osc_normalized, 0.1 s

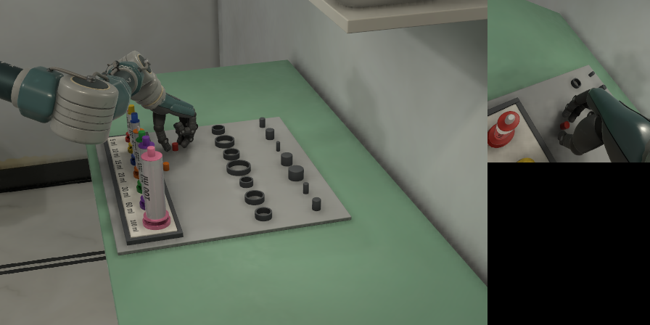R 491 101 25, 0 0 -100, 80 60 1, 23, tips 16 28 124, 24 66 125, 6 65 125, -10 40 66, -21 39 60. Camera 590 -1510 805, 3 89 -46, 100 -4 -2

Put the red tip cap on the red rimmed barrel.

[0.000, 0.000, 0.000, 0.000, 0.000, 0.000, 0.69, 0.000, 0.009, 0.000, 0.000, -0.007, 0.000, -0.002, -0.008, 0.000, 0.000, 0.000, 0.000, 0.000, 0.000, 0.000]
